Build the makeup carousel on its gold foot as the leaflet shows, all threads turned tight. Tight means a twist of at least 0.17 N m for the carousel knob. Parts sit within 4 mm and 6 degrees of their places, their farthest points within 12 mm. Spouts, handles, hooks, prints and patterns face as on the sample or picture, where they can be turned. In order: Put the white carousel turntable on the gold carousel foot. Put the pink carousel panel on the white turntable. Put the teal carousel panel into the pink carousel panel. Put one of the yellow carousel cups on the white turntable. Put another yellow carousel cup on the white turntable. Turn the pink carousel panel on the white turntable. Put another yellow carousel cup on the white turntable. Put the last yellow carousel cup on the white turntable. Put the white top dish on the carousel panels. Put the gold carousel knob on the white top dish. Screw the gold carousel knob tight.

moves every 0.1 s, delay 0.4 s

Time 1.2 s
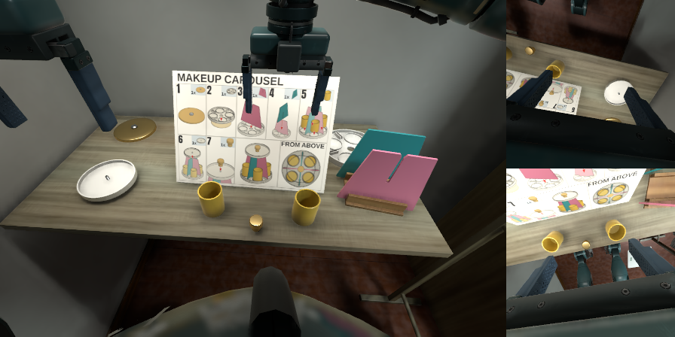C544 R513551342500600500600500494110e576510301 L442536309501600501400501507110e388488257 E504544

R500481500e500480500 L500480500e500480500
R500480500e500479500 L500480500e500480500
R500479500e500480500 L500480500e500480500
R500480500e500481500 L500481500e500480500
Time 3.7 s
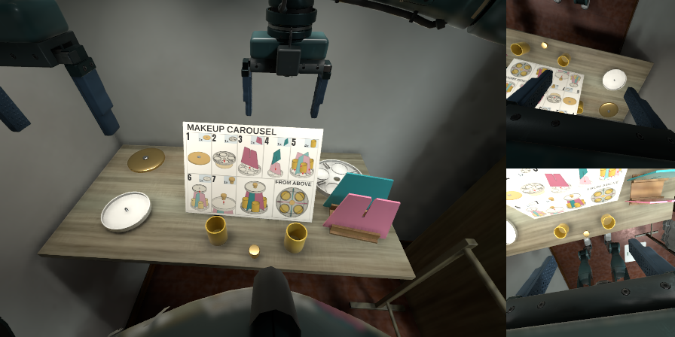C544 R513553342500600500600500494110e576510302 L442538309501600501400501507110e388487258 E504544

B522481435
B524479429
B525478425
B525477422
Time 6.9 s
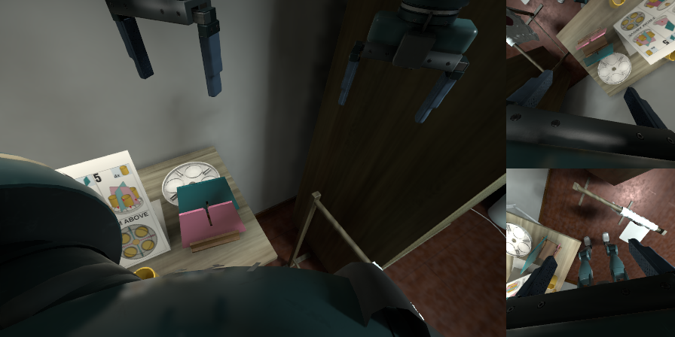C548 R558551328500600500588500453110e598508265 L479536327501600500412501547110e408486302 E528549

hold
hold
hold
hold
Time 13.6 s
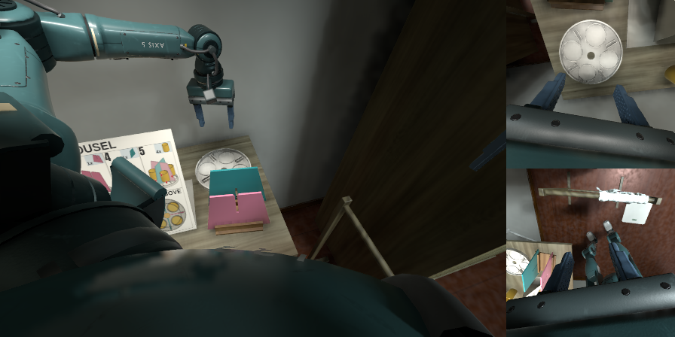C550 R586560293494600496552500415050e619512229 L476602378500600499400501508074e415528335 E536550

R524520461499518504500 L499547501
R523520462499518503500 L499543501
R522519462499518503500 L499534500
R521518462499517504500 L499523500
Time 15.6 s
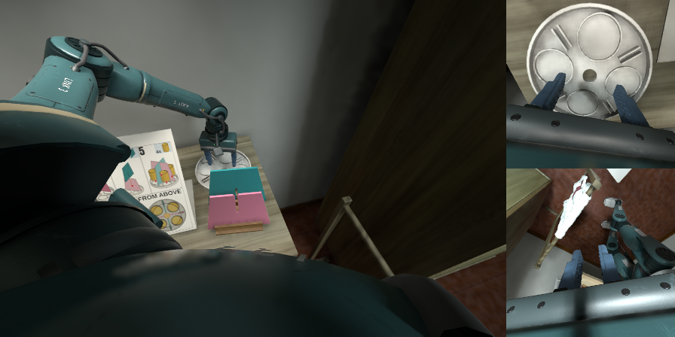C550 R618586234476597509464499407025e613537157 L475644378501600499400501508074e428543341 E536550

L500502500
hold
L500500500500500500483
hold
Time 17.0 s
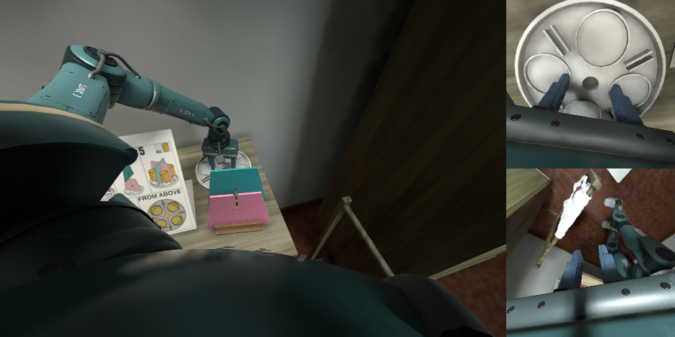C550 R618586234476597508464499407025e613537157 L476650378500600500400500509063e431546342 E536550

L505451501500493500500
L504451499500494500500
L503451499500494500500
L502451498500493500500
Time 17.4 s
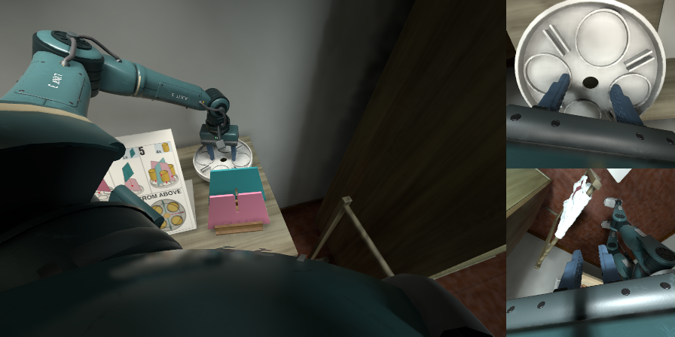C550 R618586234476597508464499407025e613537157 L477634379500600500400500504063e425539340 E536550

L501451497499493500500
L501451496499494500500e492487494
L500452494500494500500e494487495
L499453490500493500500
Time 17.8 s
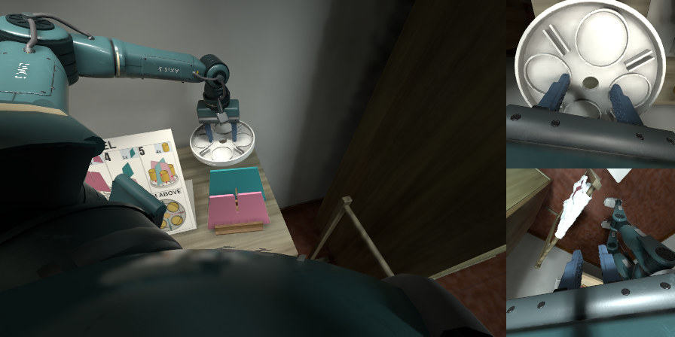C550 R618586234476597508464499407025e613537157 L478612379500600501400500494063e419534337 E536550

L499455487500494500500
L498460485500495500500
L498470487500496500500
L499480490500497500500
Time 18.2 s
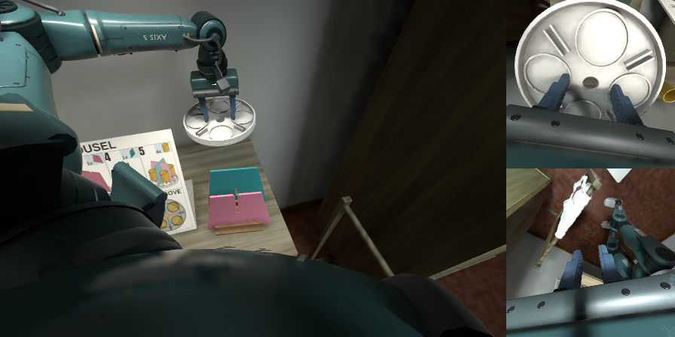C550 R618586234476597508464499407025e613537157 L478591377500600500401500484063e416529335 E536550

L499490495
hold
hold
hold
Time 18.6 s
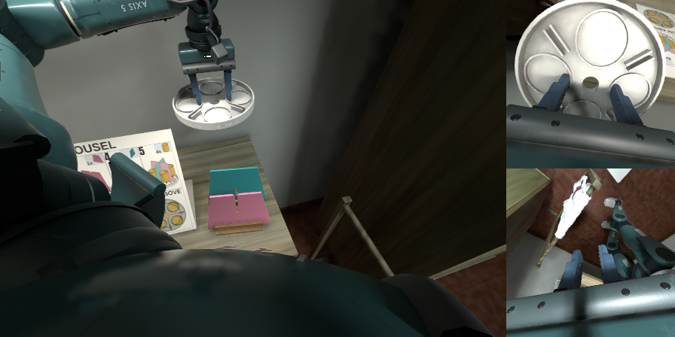C550 R618586234476597508464499407025e613537157 L477574371501600501403501476063e412526332 E536550

hold
B499502503
B498505506
B498506507
B498504505
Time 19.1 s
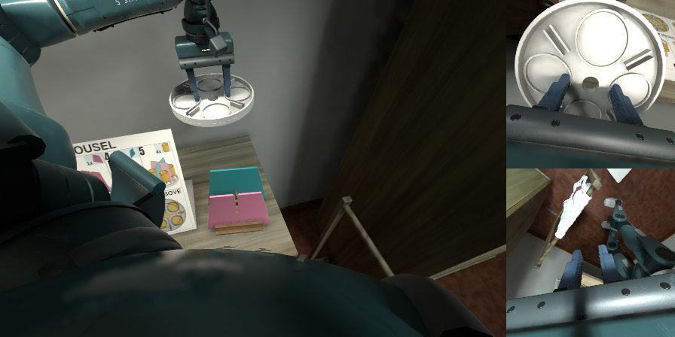C550 R618586234476597508464499407025e613537157 L477572370500600501403501475063e412526332 E536550

hold
hold
hold
hold
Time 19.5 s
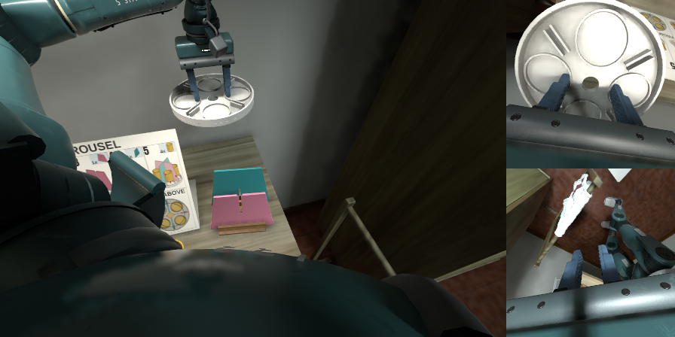C550 R618586234476597509464499407025e613537157 L477572370500600501403501475063e412526332 E536550

hold
hold
hold
hold
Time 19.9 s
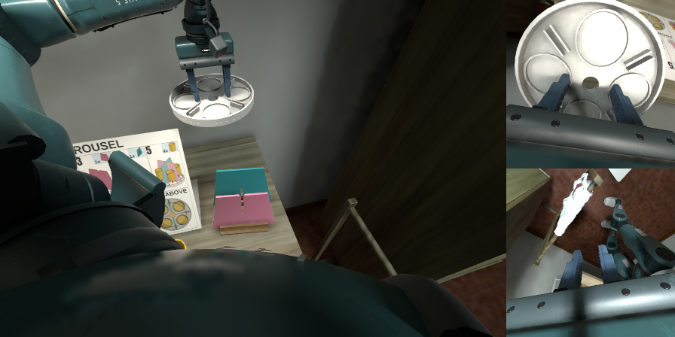C550 R618586234476597508464499407025e613537157 L477572370500600501403501475063e412526332 E536550

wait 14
E507497
E529487
E558474
E581463
E584461
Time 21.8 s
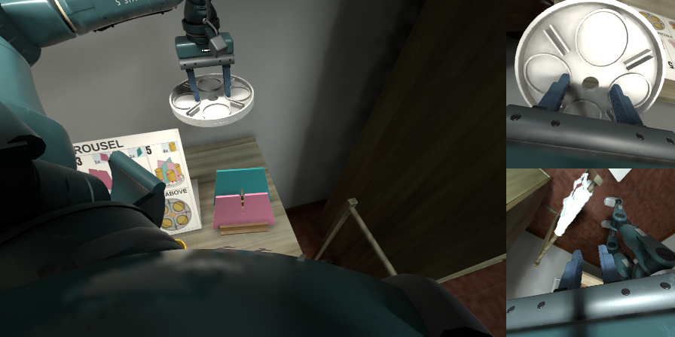C550 R618586234476597509464499407025e613537156 L477572370500600501403501475063e412526332 E536550

E564470
hold
hold
L500499500500500500504
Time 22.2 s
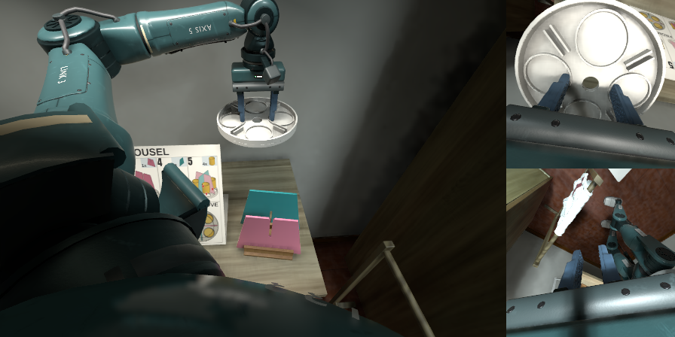C543 R615588204479597514442499418025e591539130 L511574370501600500400501499063e439528349 E550544

hold
hold
hold
hold
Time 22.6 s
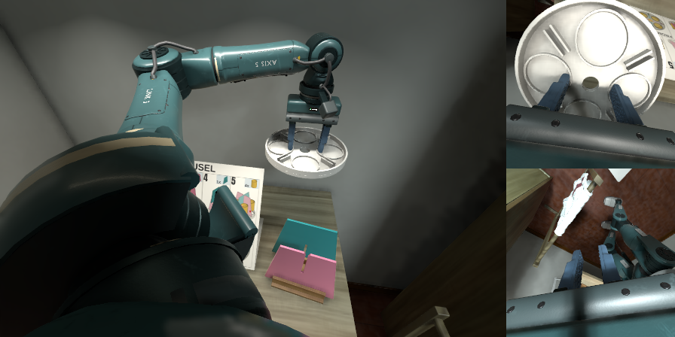C539 R609590184481597517429499429025e573540115 L534575365501600500401501516063e459530357 E560539

B498502503
B494506511
B488512523
B482518534
B476524543
B471528551
B468531558
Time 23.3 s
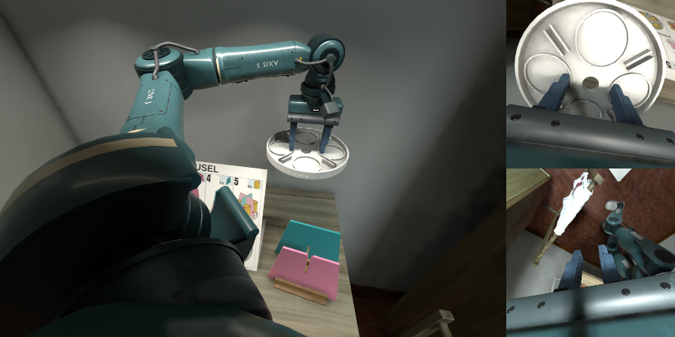C539 R609590184481597518429499430025e572540115 L535575365500600501401500516063e459530357 E560539

B466532561
B465533563
B465532562
B467531561
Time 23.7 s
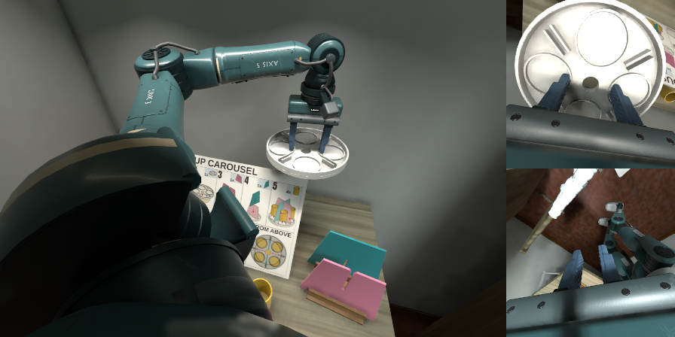C539 R609590184481597517429499429025e572540115 L535575365500600500401500516063e459530357 E560539

B470529556
B474525548
B478521540
B483516530
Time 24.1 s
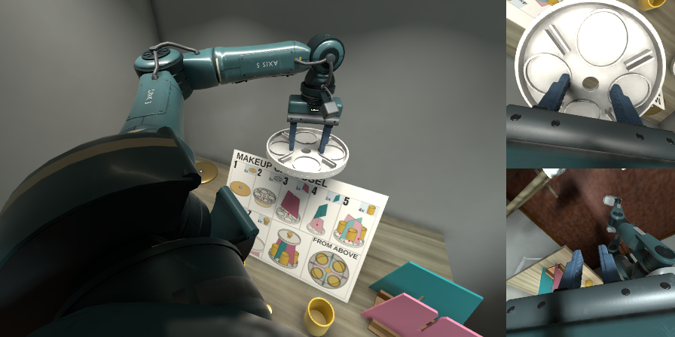C539 R609590184481597517429499429025e573540115 L535575365501600500401501516063e460530356 E560539

B489511520
hold
hold
B502501499
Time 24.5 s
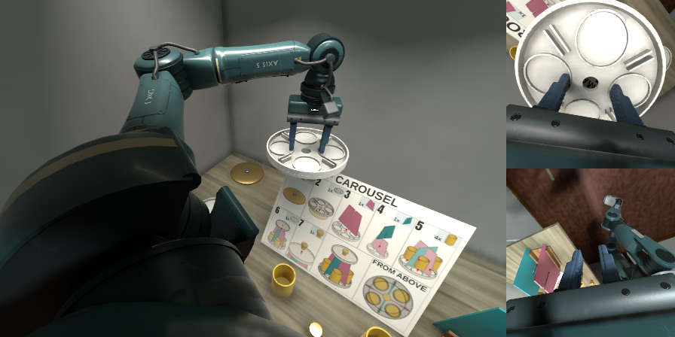C539 R609590184482597517429499429025e573540115 L535575365501600500401501516063e460530356 E560539

B503503501
B504504501
B504505501
B504506501
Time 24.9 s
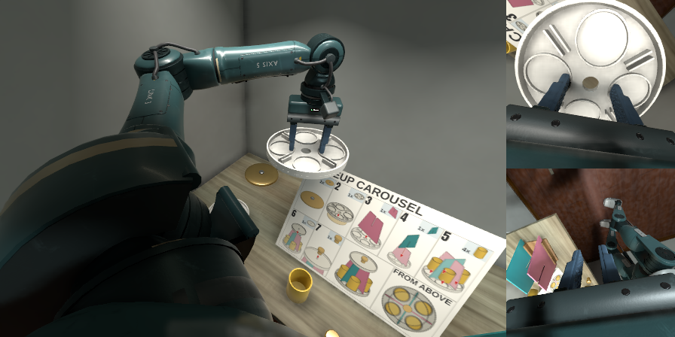C539 R609590184482597517429499430025e573540115 L535575365501600500401501516063e460530356 E560539

B505506501
B506506501
B507507501
B507508501
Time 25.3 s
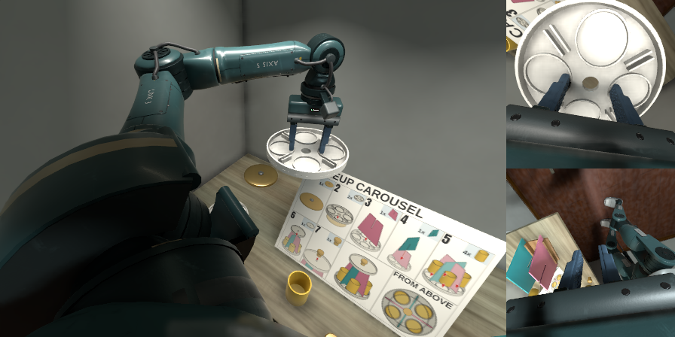C539 R609590184482597517429499430025e573540115 L535575365501600500401501516063e460530356 E560539

B507508501
B507507502
B507507502
B507507501
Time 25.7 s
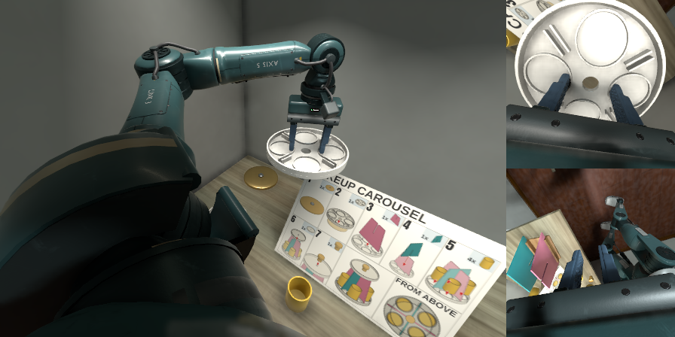C539 R609590184482597518429499430025e573540115 L535575365501600500401501516063e460530357 E560539

B506507501
B506506501
B505505501
B504504500
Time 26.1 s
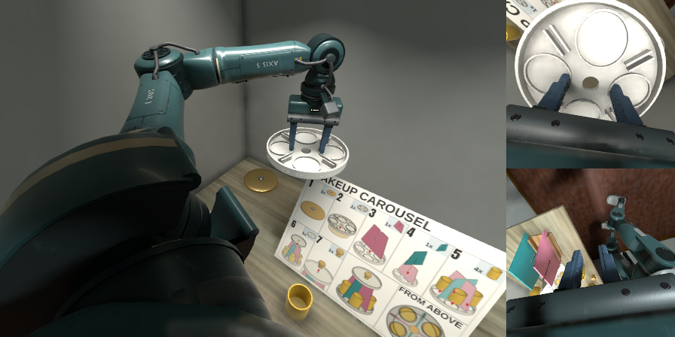C539 R609590184482597517429499430025e573540115 L535575365501600500401501516063e460530357 E560539

B503503500
B502503500
hold
hold
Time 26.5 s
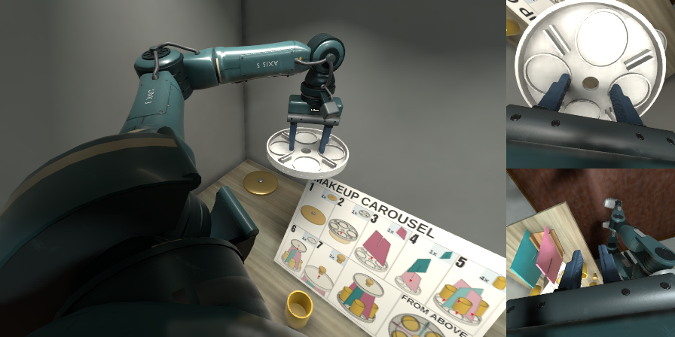C539 R609590184482597517429499430025e573540115 L535575365501600500401501516063e460530357 E560539

hold
hold
hold
hold
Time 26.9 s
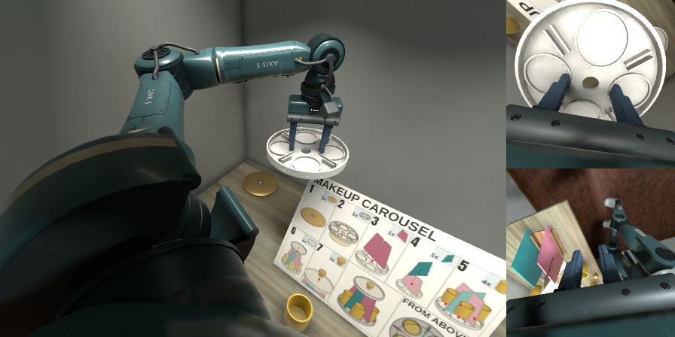C539 R609590184481597517429499429025e573540115 L535575365501600500401501516063e460530357 E560539

hold
hold
hold
hold
hold
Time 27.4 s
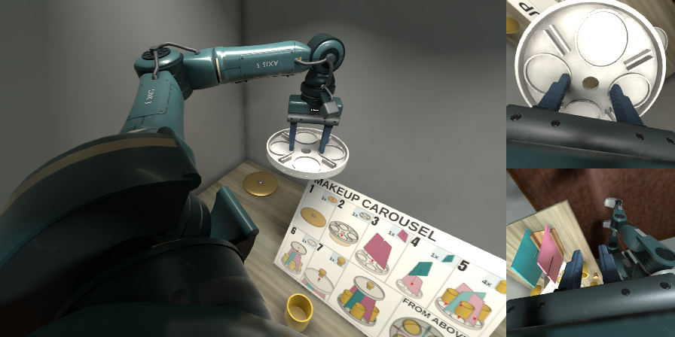C539 R609590184482597517429499430025e573540115 L535575365501600500401501516063e460530357 E560539

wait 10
E495502
E474506
E443513
E410520
E388525
E382526
E395523
E425516
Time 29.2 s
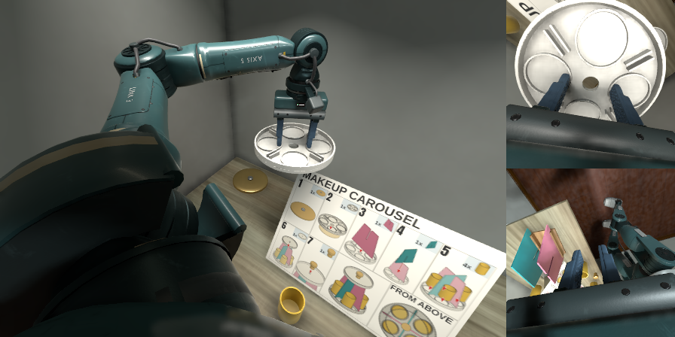C540 R613590195480597516436499423025e583540123 L522575368501600500400501507063e448529353 E555540

hold
hold
hold
hold
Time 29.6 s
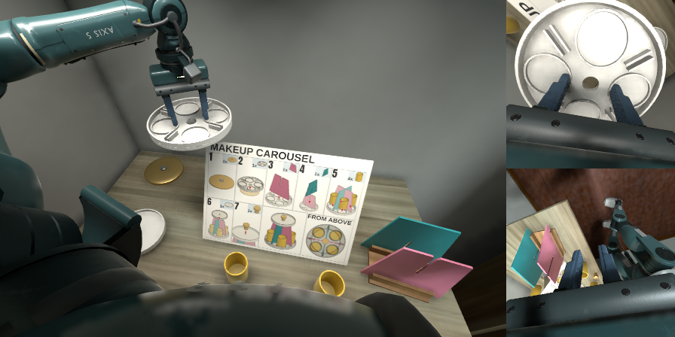C546 R616588252475597505479499402025e623538174 L456573363500600501408501460063e397527316 E527546

hold
hold
hold
L491498502500498500500
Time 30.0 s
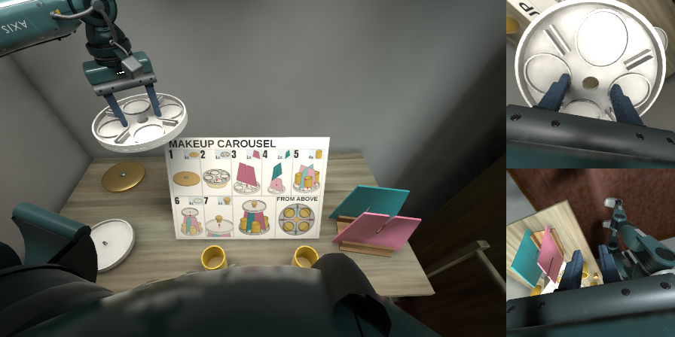C548 R612587268475597501493499400025e630537192 L438572356500600501415501448063e386527301 E519548

L481497505500496500500
L468499509500493500500
L459504512500490500500
L456515513500487500500
L458525512500486500500
L463535510500485501500
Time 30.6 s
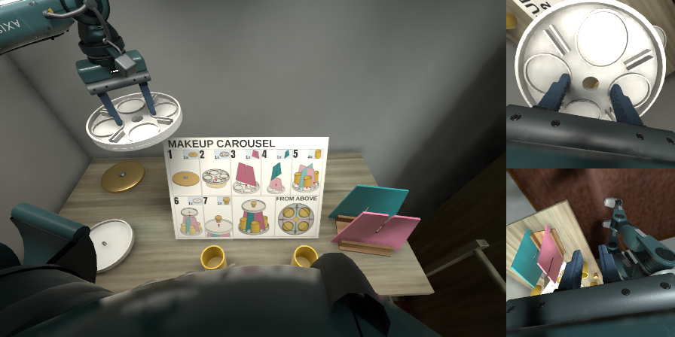C548 R612587268475597501493499400025e630537193 L433572357500600501416501445063e385527299 E519548

L469540509500485501500
L473543509500486500500
L474545509500486500500
L474546509500486501500
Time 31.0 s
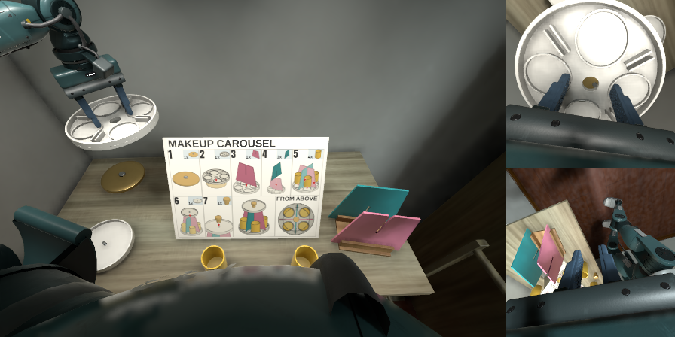C548 R612587268475597501493499400025e630537193 L415578363501600500428501431063e382531295 E519548

L475544510500488500500e508503511
L474544512500488500500e510504516
L474542513501489500500e513507519
L475541513500490501500
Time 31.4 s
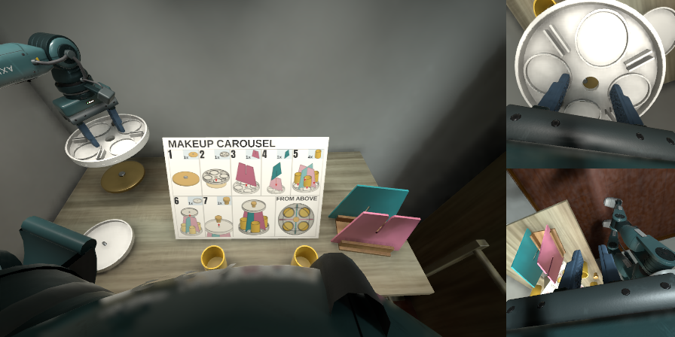C548 R612587268475597501493499400025e630537193 L402597367501600500445500417063e382534295 E519548

L476537514500491501500
L482529512501493500500
L488520509501495500500
L494510505
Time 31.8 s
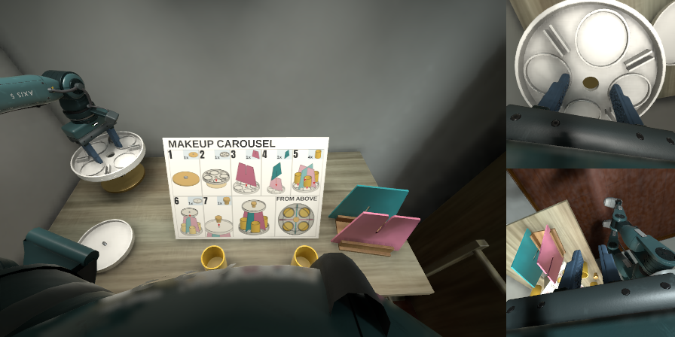C548 R612587268475597501493499400025e630537192 L391617372501600499461500408063e386537301 E519548

hold
hold
hold
R500501500
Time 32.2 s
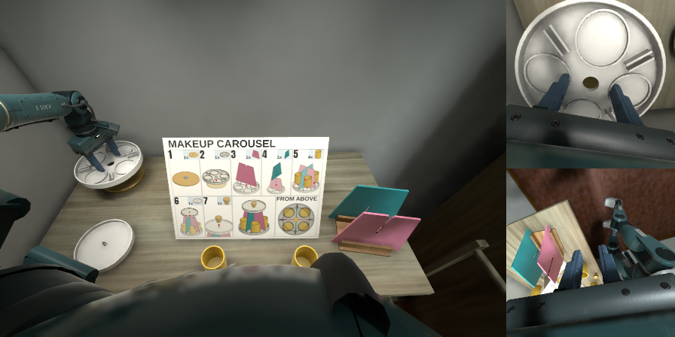C548 R612587268475597501493499400025e630537192 L383631377501600500472500404063e394544309 E519548

R500505500e500506500 L500504500e500504500
R500513500e500514500 L500512500e500512500
R500520500e500520500 L500519500e500519500
R500521500e500521500 L500520500e499520499
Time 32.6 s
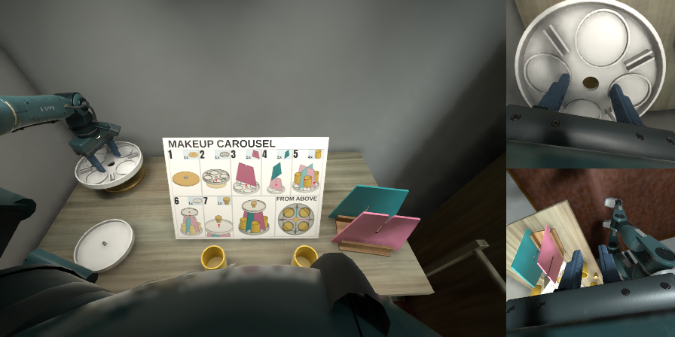C548 R612587268475597501493499400025e630537193 L383632377501600500472500404063e394544310 E519548

R500517500e500519500 L500516500e499517499
R500509499e500511500 L500508500e500510499
hold
hold
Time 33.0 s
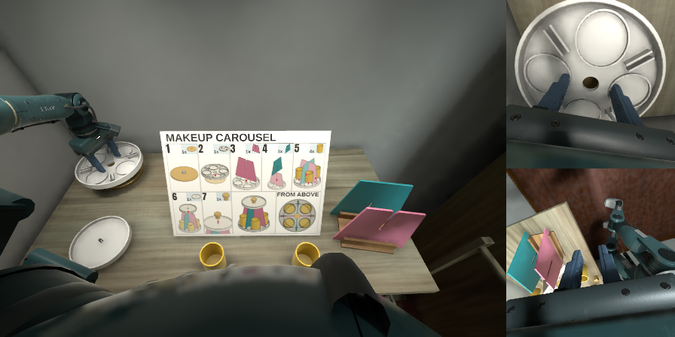C548 R612587269475597501493499400025e630536193 L383632377501600500472500404063e395543310 E519548

hold
hold
L500503503
L500505505
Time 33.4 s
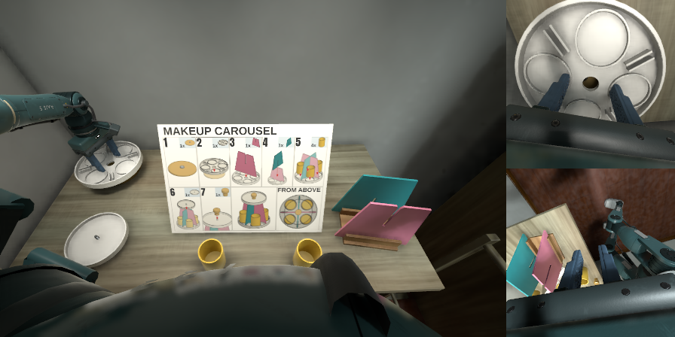C548 R612587268475597501493499400025e630537193 L383631377501600500472500404063e394544310 E519548

L501506507
L500506507
L501508506
L500508504
L500508502
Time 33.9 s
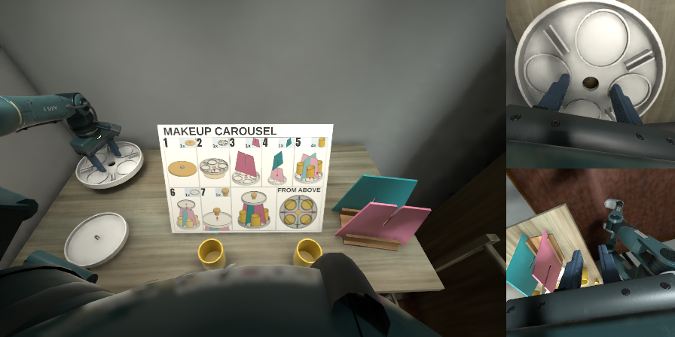C548 R612587268475597501493499400025e630537192 L383633378501600499472500404063e396546312 E519548

L500508501
L500505500
hold
hold
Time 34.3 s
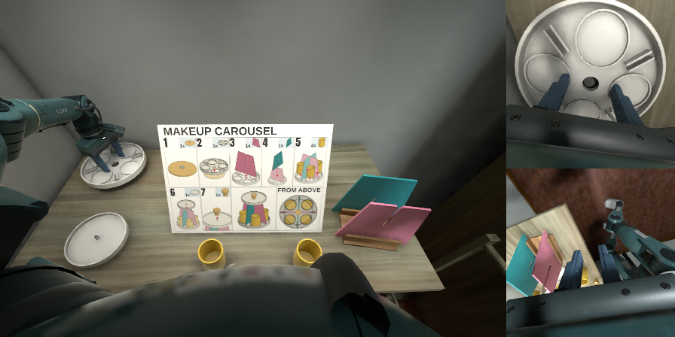C548 R612587268475597501493499400025e630537192 L383637381501600499472500404063e401550315 E519548

L505501496
L510501491
L519502484
L525501478
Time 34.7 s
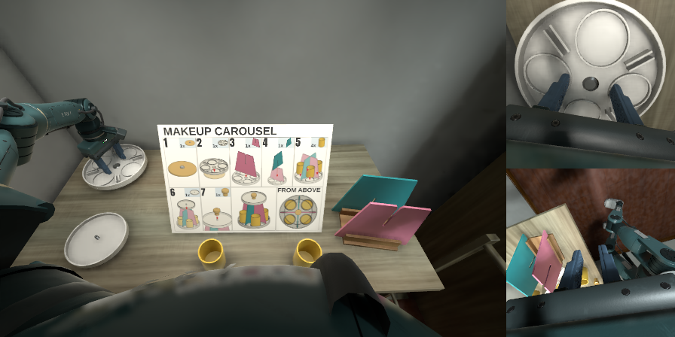C548 R612587268475597501493499400025e630537193 L383639381501600499472500404063e403552316 E519548

L530501473
L528501474
L527502476
L527502476
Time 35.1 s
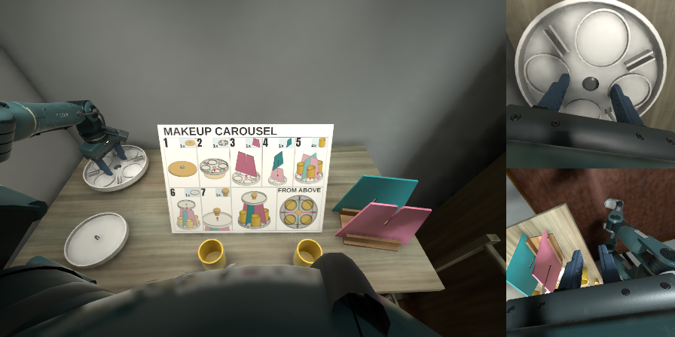C548 R612587268475597501493499400025e630537192 L385638379499600502472501404063e397548312 E519548

L525502478
L520501483
hold
L506501495
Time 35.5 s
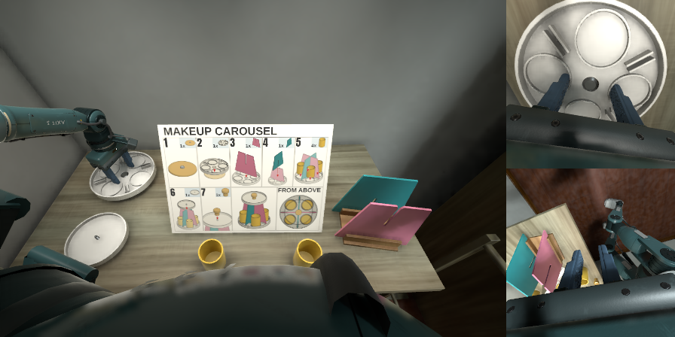C548 R612587268475597501493499400025e630537192 L395638370499600501472501404063e390542306 E519548

L503501497
hold
hold
L500499500500500500500
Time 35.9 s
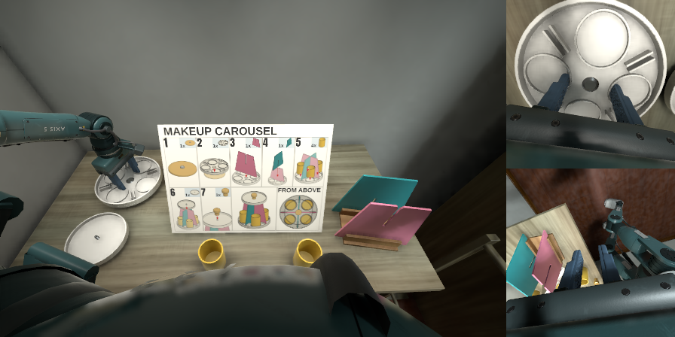C548 R612587268475597501493499400025e630537192 L401638365499600501472501404063e387541303 E519548

hold
hold
hold
L500500500500500500510
L500500500500500500509
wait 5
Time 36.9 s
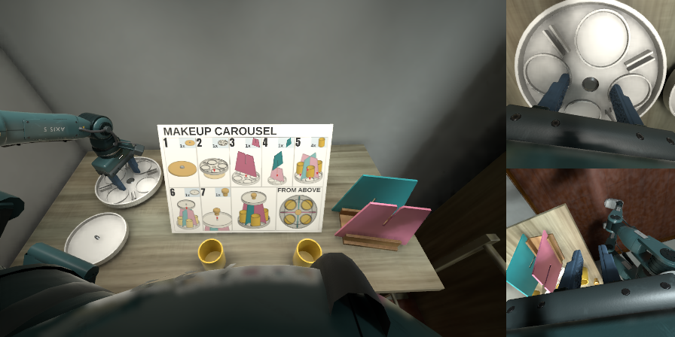C548 R612587268475597501493499400025e630537192 L401638365500600501472501404063e387541303 E519548

hold
L501497499
L502489498499500499500
L504480496
L506471490
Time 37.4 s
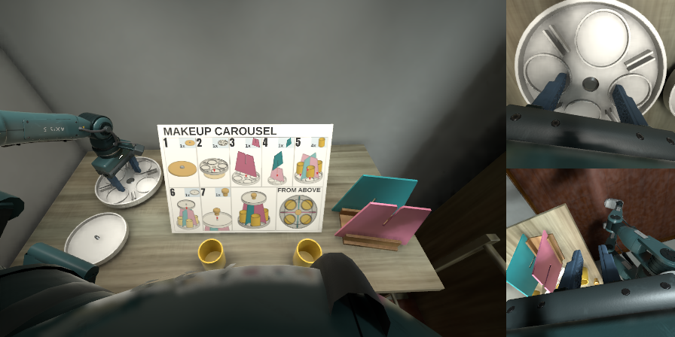C548 R612587268475597501493499400025e630537192 L401638365500600501472501404072e387541303 E519548

L510467481
L516467472
L522468466499500499460
L526469465499500499460
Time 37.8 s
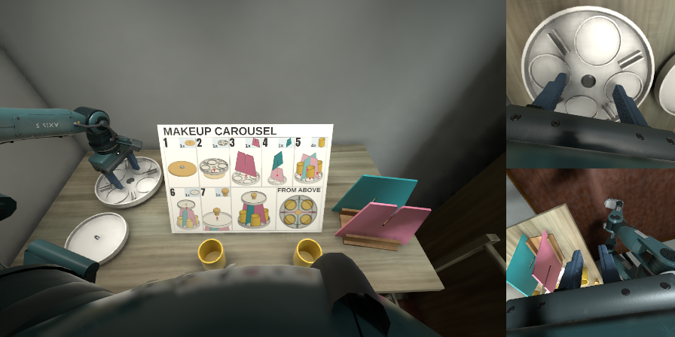C548 R612587268475597501493499400025e630537192 L402632363501600500472500404072e385540301 E519548

L529470466499500499460
L532471468499500499465
L535473469
L539474471498499498500
